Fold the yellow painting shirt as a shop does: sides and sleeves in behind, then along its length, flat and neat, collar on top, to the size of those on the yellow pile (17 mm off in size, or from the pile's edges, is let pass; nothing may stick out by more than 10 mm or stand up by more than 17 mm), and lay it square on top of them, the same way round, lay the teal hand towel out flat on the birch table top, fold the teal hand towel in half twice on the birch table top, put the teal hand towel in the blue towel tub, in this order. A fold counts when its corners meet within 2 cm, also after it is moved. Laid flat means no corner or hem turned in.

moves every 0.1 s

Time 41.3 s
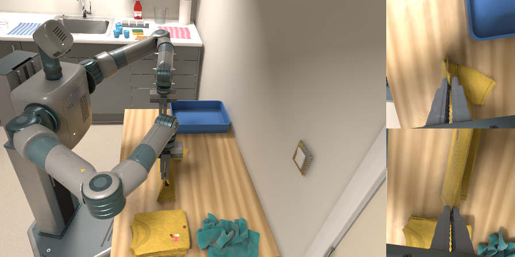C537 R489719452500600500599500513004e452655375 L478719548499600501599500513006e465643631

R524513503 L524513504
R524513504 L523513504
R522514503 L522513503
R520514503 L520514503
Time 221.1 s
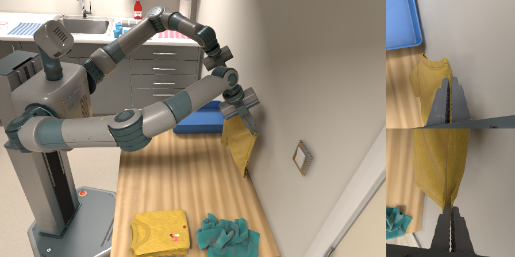C537 R570660462556583507582444511004e464626411 L558660555555583508582444511004e463609613

hold
hold
hold
hold
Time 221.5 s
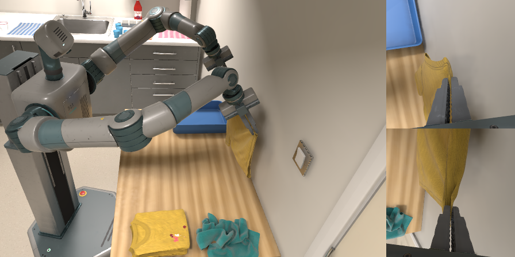C537 R570660462556583507582444511004e464626410 L558660555555583508582444511004e463609613

hold
hold
hold
hold
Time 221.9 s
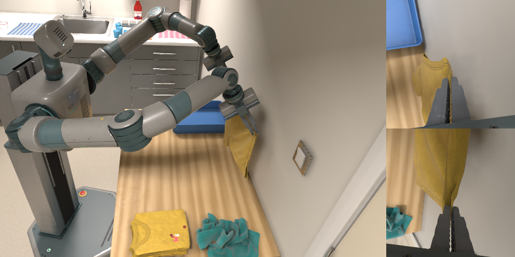C537 R570660462556583507582444511004e464626410 L558660555555583508582444511004e463609613

hold
hold
hold
hold
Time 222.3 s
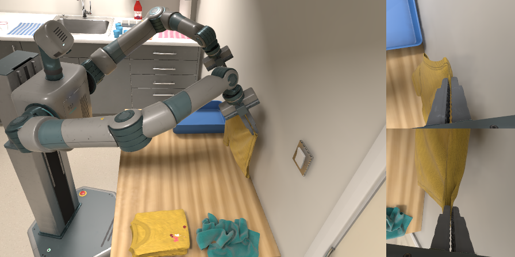C537 R570660462556583507582444511004e464626410 L558660555555583508582444511004e463609613

hold
hold
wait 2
R498505498500500499500 L501505500500500499500
R498511498500500498500 L503511502500500498500
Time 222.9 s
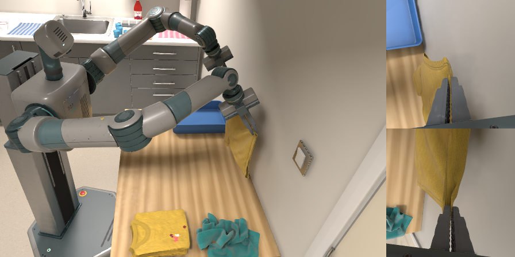C537 R570660462556582507582443511004e464626410 L558660555556583508582444511004e463609613

R497516497500500497500 L504516502501500497500
R496517498501500497500e500509488 L502516502501500497500
R493517498500500499500e499507490 L498516501
R491516497500500501500 L494515499500500500500
